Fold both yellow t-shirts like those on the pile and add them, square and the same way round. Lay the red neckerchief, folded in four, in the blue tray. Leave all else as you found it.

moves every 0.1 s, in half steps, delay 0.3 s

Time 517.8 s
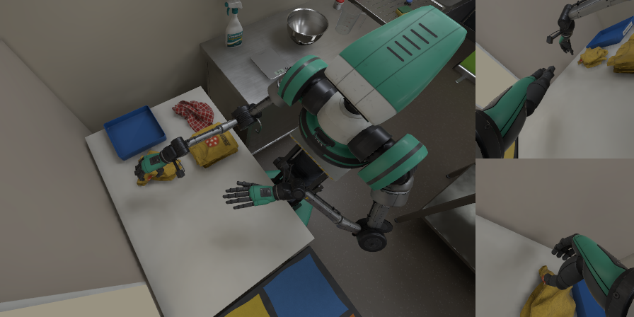C564 R421744343473596491409471469047t515516624i521577625m504578625r488578622l473580609e520720409 L521734320458591497590542506031t555396574i527357597m504345600r482356598l461380589e636724283

hold
hold
L502498498
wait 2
L500500502
Lt503502501i500501502l500501500
Lt519519511i498509510m500504504r500502502
Lt522547530i496521519m500518516r502510510l501500500
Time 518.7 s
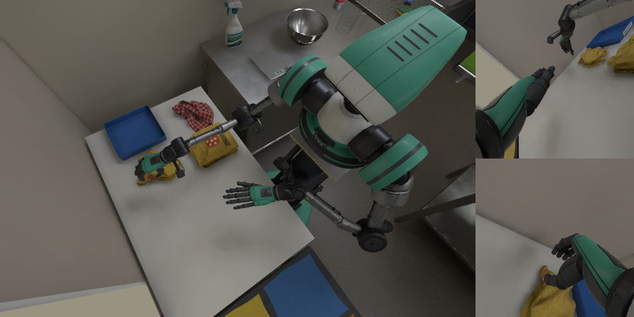C564 R421744343473596491409471469047t515516624i521577625m504578625r488578622l473580609e520720409 L521734320458591497590542506031t555396574i527357597m504345600r482356598l461379588e637724283

Lt499574542i495529521m500536521r504524518l504503504
Lt456588538i496527516m499536516r504528518l508509508
Lt446568519i498517508m499525508r503523512l509512510
Lt459538503m500514503r501514506l506509507
Lt479517497
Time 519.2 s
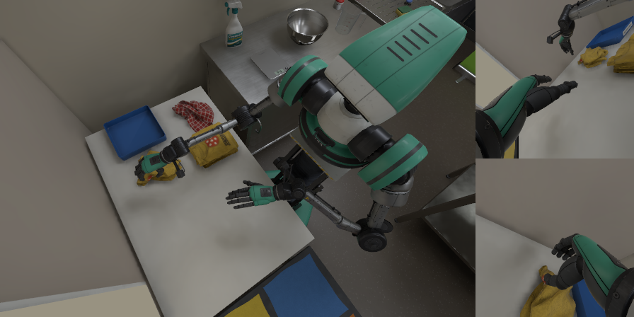C564 R421744343473596491409471469047t515516624i521577625m504578625r488578622l473580609e520720409 L521734320458591497590542506064t570457613i522382619m504374621r486374613l464384593e637724283

Lt492507498
Lt496503499
Lt498501500
hold
hold
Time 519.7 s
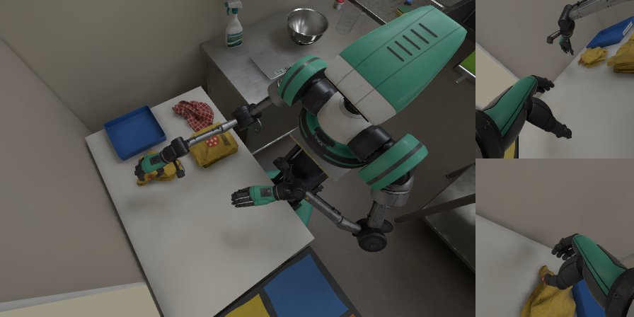C564 R421744343473596491409471469047t515516624i521577625m504578625r488578622l473580609e520720409 L521734320458591497590542506096t517512623i521394624m504394625r487392622l472395602e637724283

R500500502
R500500506 B500500502
R498500512500502500500 B500500504
R499498518498504500500 B500500507
R497498528500504500500 B500500511
R495500536500506500500 B500500514
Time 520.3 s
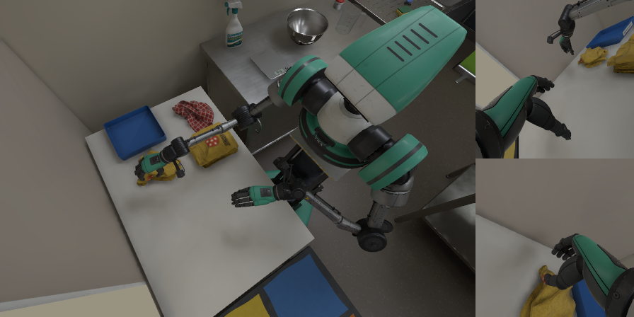C564 R421744343473596491409471469047t515516624i521577625m504578625r488578622l473580609e520720410 L521734320458591497590542506096t515512623i521394624m504394625r487393622l472395602e637724283

R495500544500506500500 B500500517
R496498548500508500500 B500500519
R494500552500508500500 B500500521
R492500554500508500500 B501500522
R494500558500508500500 B501500523
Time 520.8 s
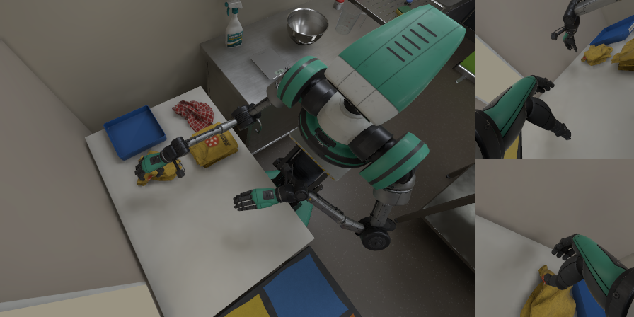C564 R421744343473596490409471469047t515516624i521577625m504578625r488578622l473580609e519721410 L524734317458591495590542510096t515512623i521394624m504394625r487393622l472395602e641724285

R494498558500510500500 B500500522
R494500554500510500500 B500500522
R494498552500508500500 B500499521
R494498548500508500500 B500499520
R495500542 B500500517
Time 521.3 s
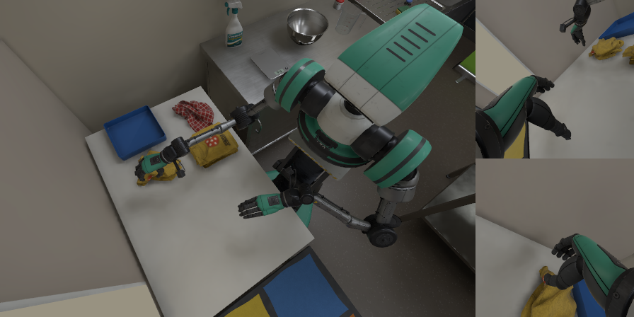C564 R421744344473596490409471469047t515516624i521577625m504578625r488578622l473580609e518723411 L529734310458591492589542518096t515512623i521394624m504394625r487393622l472395602e649724288

R495500536502506500500 B501500514
R497498528 B500500511
R499500520500504500500 B500500509
R498500512
hold
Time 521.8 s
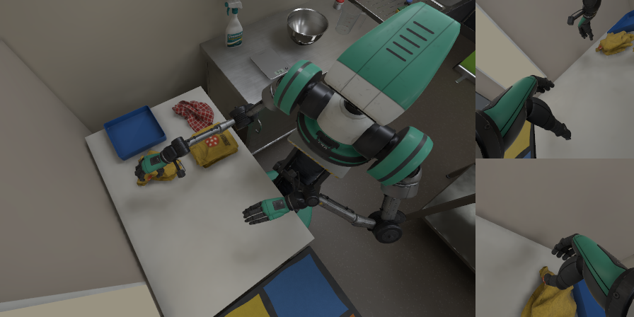C564 R421744343472596491409471469047t515516624i521577625m504578625r488578622l473580609e517723412 L533734305459591489587542524096t515512623i521394624m504394625r487393622l472395602e654724291

hold
hold
R488504500502500498500t500496500i500504500m500504500r500503500l500504500
R476508501502500494500
R462512501504500490500r500503500
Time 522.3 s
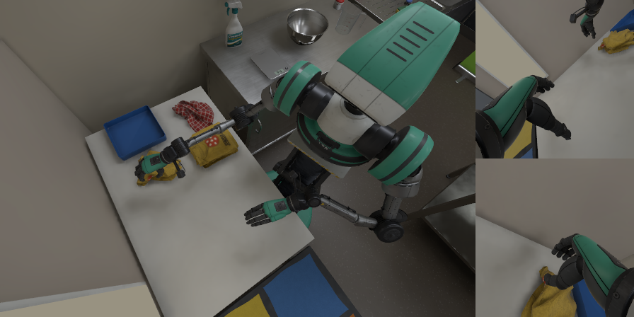C564 R421744343472596490409471469047t515516624i521577625m504578625r488578622l473580609e517724412 L534734304459591489587542525096t515512623i521394624m504394625r487393622l472395602e654724291

R454518503504498488500
R452522506506498486500
R456526505506500486500
R464528507504500486500
R468530509504498488500
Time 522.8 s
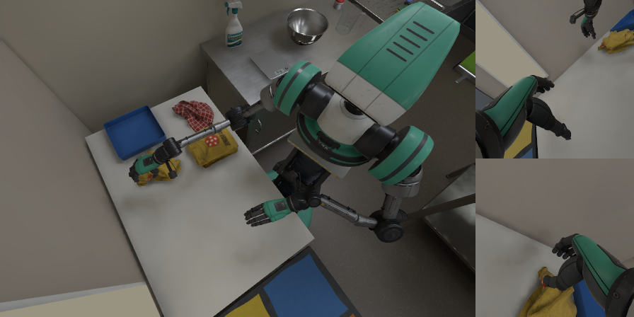C564 R413748344480598493408479467054t515512624i521581625m504582625r488582622l473584609e509718406 L534734304459591489587542525096t515512623i521394624m504394625r487393622l472395602e654724291

R470534509504498490500
R474538509504498490500
R480538509504500490500
R484534509504500492500
R490528506
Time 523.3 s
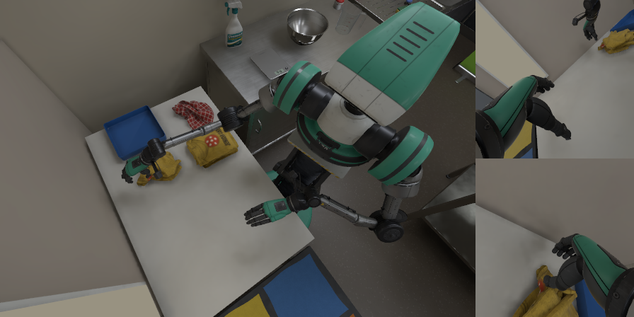C564 R406755345491600497407491465054t515512624i521581625m504582625r488582622l473584609e504711400 L534734304459591489587542525096t515512623i521394624m504394625r487393622l472395602e654724291

R494520504502498498500
R498510502502500498500
hold
R500500500500500500500
hold
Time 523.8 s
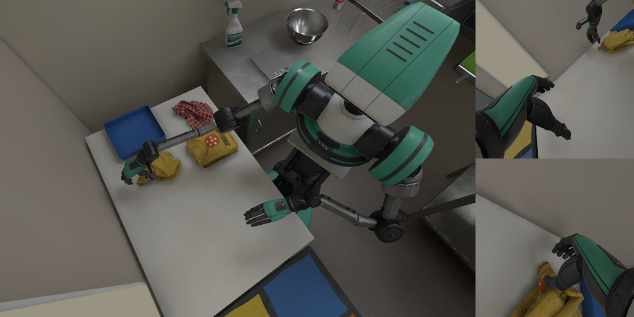C564 R402764347498600500407498464054t515512624i521581625m504582625r488582622l473584609e500704394 L534734304459591489587542525096t515512623i521394624m504394625r487393622l472395602e654724291

hold
R498494504500504500500
R496488508500510500500
R496480512500514500500
R494476514500518500500
R495478516500520500500
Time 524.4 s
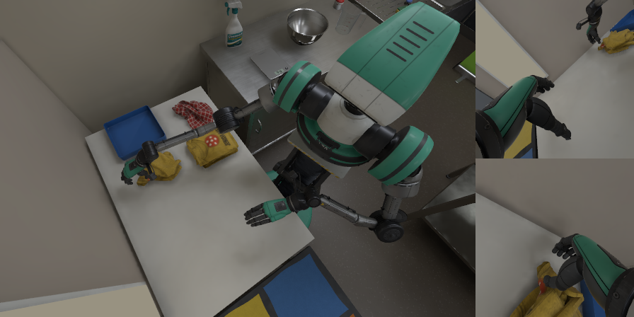C564 R402763347499600500406499466054t515512624i521581625m504582625r488582622l473584609e500704394 L534734304459591489587542525096t515512623i521394624m504394625r487393622l472395602e654724291

R495482518500520500500
R495488520500520500500
R495492520500520498500
R495494520500520496500
R497494520500520496500
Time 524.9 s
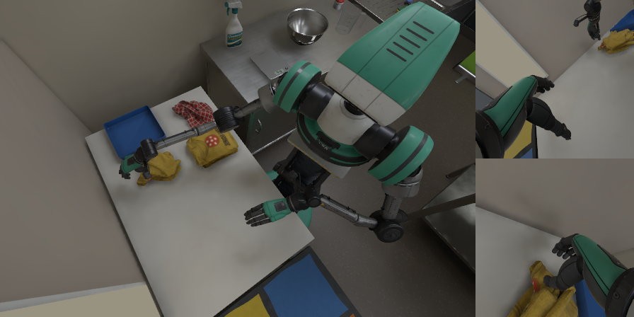C564 R401758351499600500402499482054t515512624i521581625m504582625r488582622l473584609e500704396 L534734304459591489587542525096t515512623i521394624m504394625r487393622l472395602e654724291

R499496518500518498500
R499498516502516498500
R498500512502512498500
R498498508500508498500
hold
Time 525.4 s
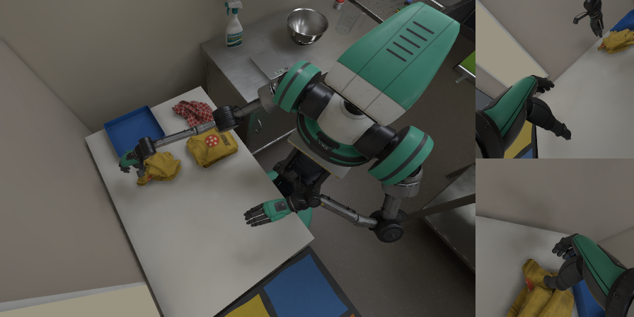C564 R400757356501600500400501500054t515512624i521581625m504582625r488582622l473584609e499703395 L534734304459591489587542525096t515512623i521394624m504394625r487393622l472395602e654724291

R500498502500502500500
hold
hold
R502506500504496500500t500504500i500497500m500497500r500497500l500498500
R502510502508492500500t500506500i500495500m500495500r500495500l500496500
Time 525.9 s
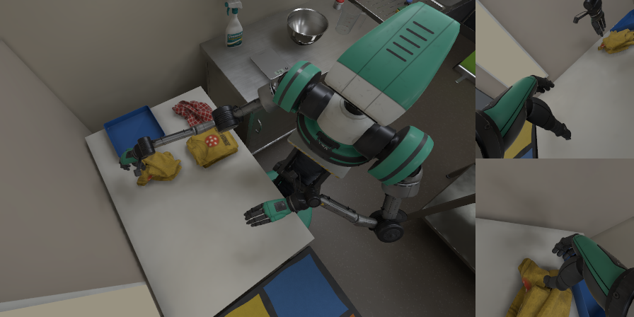C564 R399757358502600501400502505054t515512624i521581625m504582625r488582622l473584609e499702395 L534734304459591489587542525096t515512623i521394624m504394625r487393622l472395602e654724291

R504516502512490500500i500495500m500495500r500495500l500496500
R506520502514488500500t500504500i500495500m500495500r500495500l500496500
R506524502516486499500t500503500i500498500m500499500l500496500
R506526502516486501500t501514498i500494499m500497499
R504526500510490502500t500501500i500499500m500499500l500498500
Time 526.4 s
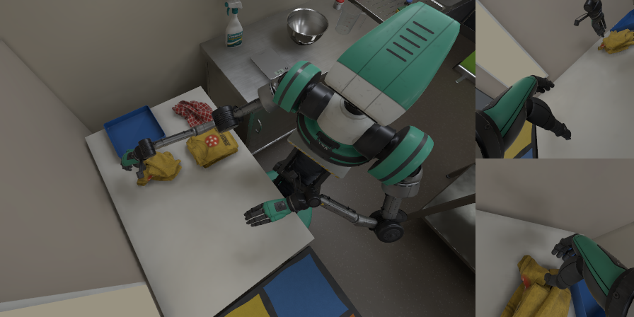C564 R400760358502600508400502498043t515518624i521575625m504576625r488576622l473579609e499702394 L534734304459591489587542525096t515512623i521394624m504394625r487393622l472395602e654724291

R504530500t501509498i500494499m500496499
R502528500502498500500t500494501i500502501m500500501
R502530502
R500526502
R500524500i500501500
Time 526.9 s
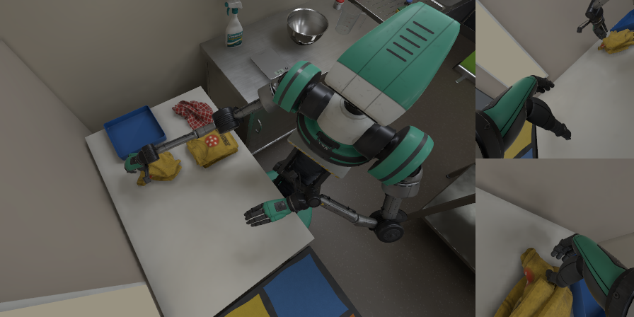C564 R401768359501599516400502491030t516526623i521570625m504572625r488574622l473576609e499702392 L534734304459591489587542525096t515512623i521394624m504394625r487393622l472395602e654724291

R500518500
R502514500
R500506500
hold
Rt499499500
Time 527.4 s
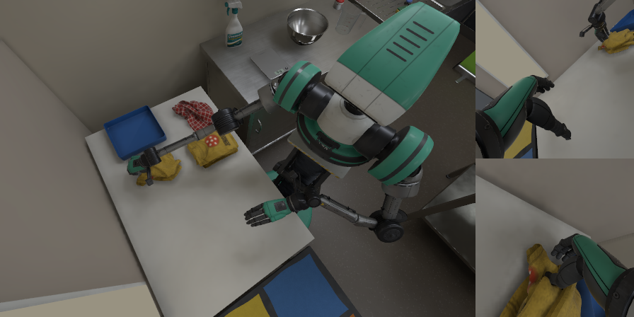C564 R402773359501599517400502490038t515520624i521574626m504574626r488574622l473576609e499701390 L534734304459591489587542525096t515512623i521394624m504394625r487393622l472395602e654724291

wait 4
R500502502
R500504502
R500506502
Rt501500500
R500504500
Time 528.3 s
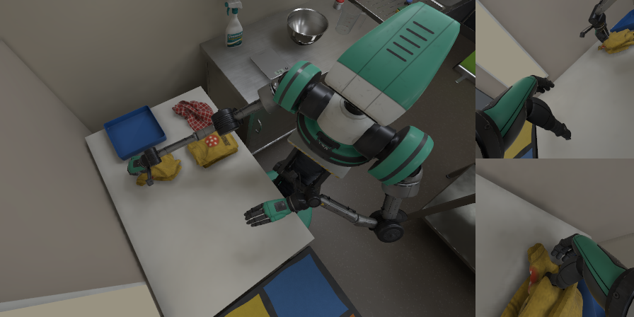C564 R402774359501599517400502490039t515520624i521574626m504574626r488574622l473576609e499700389 L534734304459591489587542525096t515512623i521394624m504394625r487393622l472395602e654724291

hold
R500504500
R500504500
R500504500
hold
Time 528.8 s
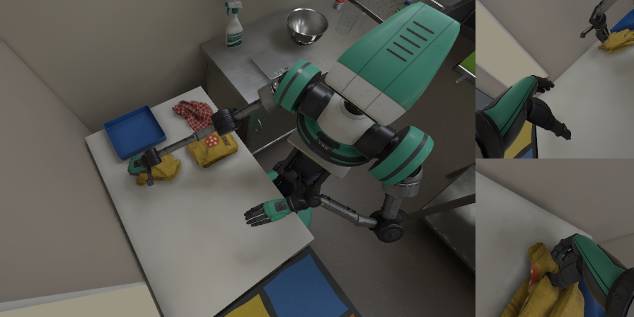C564 R402775359501599517400502490039t515520624i521574626m504574626r488574622l473576609e498699388 L534734304459591489587542525096t515512623i521394624m504394625r487393622l472395602e654724291

Rt500499500
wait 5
R500504502t501500500
R500506502
hold
hold
R500506502
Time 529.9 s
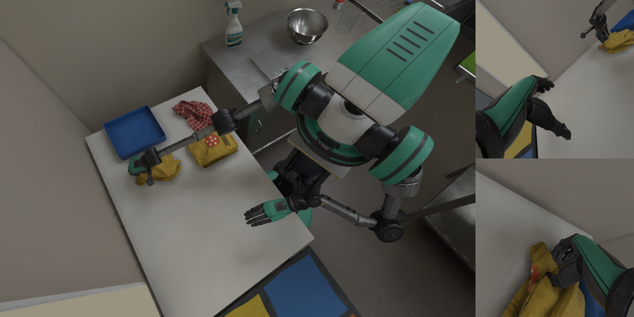C564 R401775359500599517400502490039t515520624i521574626m504574626r488574622l473576609e498699388 L534734304459591489587542525096t515512623i521394624m504394625r487393622l472395602e654724291

hold
R500506502
hold
hold
R500508502
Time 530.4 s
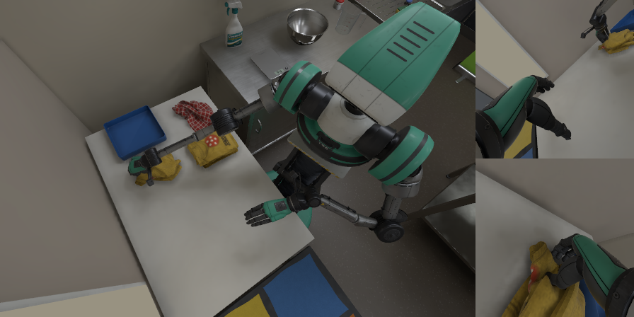C564 R401776359500599517401502490039t515520624i521574626m504574626r488574622l473576609e498698388 L534734304459591489587542525096t515512623i521394624m504394625r487393622l472395602e654724291

Rt501499501
hold
hold
hold
hold
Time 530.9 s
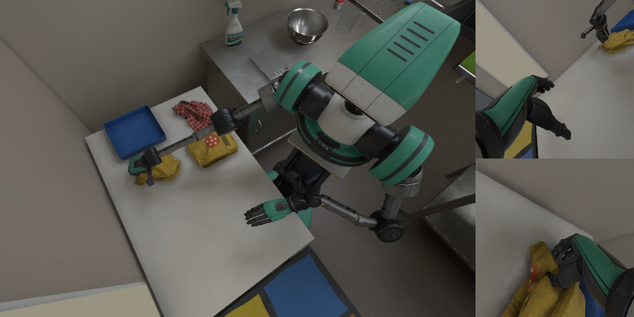C564 R401776359500599517401502490039t515520625i521574626m504574626r488574622l473576609e498697387 L534734304459591489587543525096t515512623i521394624m504394625r487393622l472395602e654724291

hold
Rt501499500
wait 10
Rt501499500
hold
hold
hold
hold
hold
Ri500499500m500499500r500499500
Rt500504500i500495500m500494500r500495500l500496500
R502506502i500495500r500495500
Rt500504500i500494500m500494500r500495500l500496500
Rt501504500i500494500m500494500r500495500l500496500
Rt501504500i500494500m500494500r500495500l500495500
Rt501505500i500494500m500494500r500495500l500495500
R500508502t501505500i500494500m500494500r500495500l500495500
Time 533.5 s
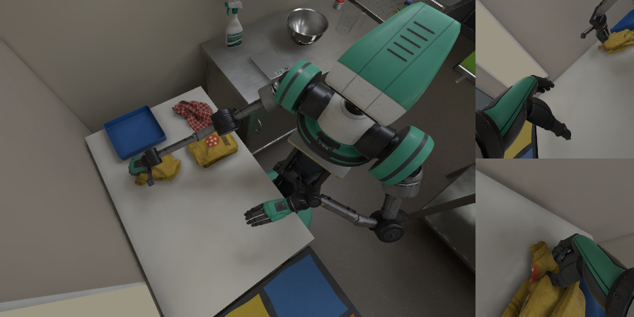C564 R402776359501599517401502490029t514522624i521567626m504567626r488568622l473572609e498698388 L534734304459591489587543525096t515512623i521394624m504394625r487393622l472395602e654724291

Rt501505500i500494500m500494500r500495500l500495500
Rt501506500i500494500m500494500r500495500l500495500
R500506502t501506500i500493500m500494500r500495500l500494500
Rt501507499i500493499m500494499r500495500l500494500
Rt501508499i500492498m500494499r500494500l500494500
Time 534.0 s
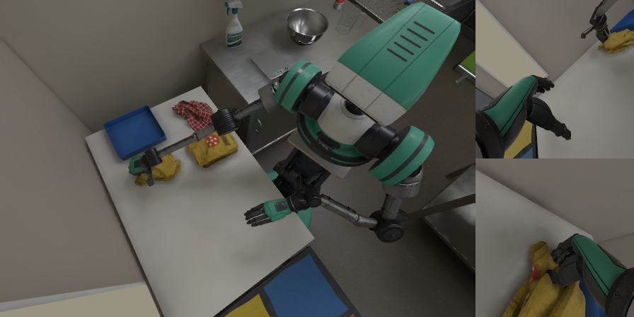C564 R402776359501599517401502490016t514526625i521558626m504557626r488560622l473563609e498698388 L534734304459590489587543525096t515512623i521394624m504394625r487393622l472395602e654724291

Rt501507500m500494500r500494500l500494500
Rt501506500i500496499m500496500r500494500l500494500
Rt502511497i499496498m500497498r500495500l500494500
R500508502t504524492i498488495m500493496
Rt505534485i498482492m501490494
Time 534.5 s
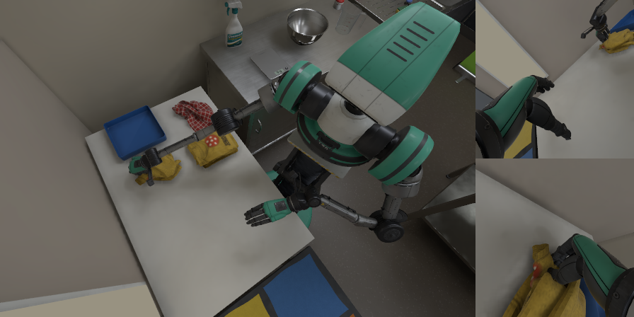C564 R402776360501599517401502490004t513531625i521550625m504549626r487552622l472555610e498699388 L534734304459591489587542525096t515512623i521394624m504394625r487393622l472395602e654724291

Rt506534484i499481491
hold
R502506500
R504506500t505533485m499489494
hold
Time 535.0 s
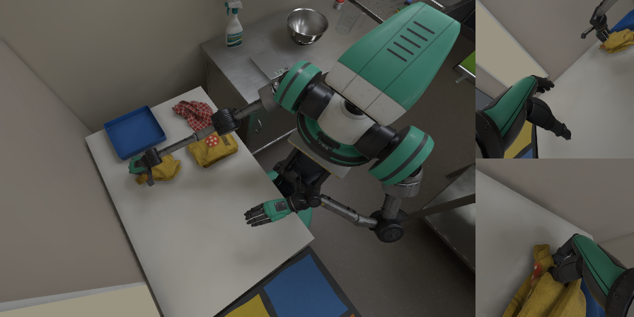C564 R402776360500599517401502490000t513534624i520549625m505549626r487548622l472549610e498699388 L534734304459591489587543525096t515512623i521394624m504394625r487393622l472395602e654724291

hold
R504506500
Ri498481491
R504506502
R504506502
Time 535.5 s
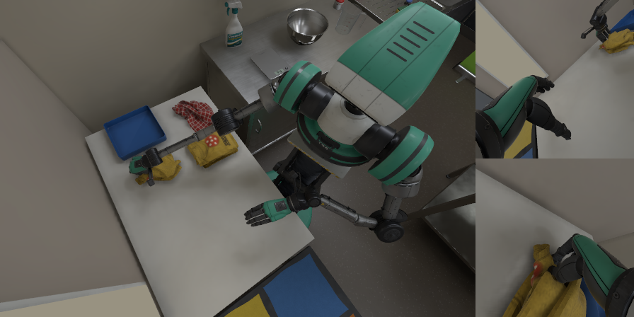C564 R402776360500599517400502490000t514535624i521549625m508549626r487548622l472549610e499700389 L534734304459591489587542525096t515512623i521394624m504394625r487393622l472395602e654724291

R504506502
R504508502t505534485
hold
hold
hold
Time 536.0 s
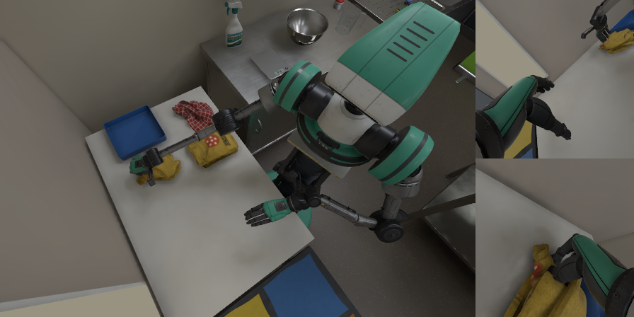C564 R403776360500599517400502490000t514535624i522549625m508549626r487548622l472549610e499702390 L534734304459591489587542525096t515512623i521394624m504394625r487393622l472395602e654724291

R502506500
hold
R502508502
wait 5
R506494496498498502500 L500498500t500496501i500508501m500503500r500504500l500503502
R508478492496496504500 L500494500t500490501i500514501m500509500r500510500l500507504
R512460486492494506500 L500490500t500487501i500515501m500512500r500511500l500509505
R515446481490492508500 L500488500t500488500i500513500m500512500r500511500l501509504
R521444475488488510500 L500486500t500493500i500512500m500512500r500511500l501510504
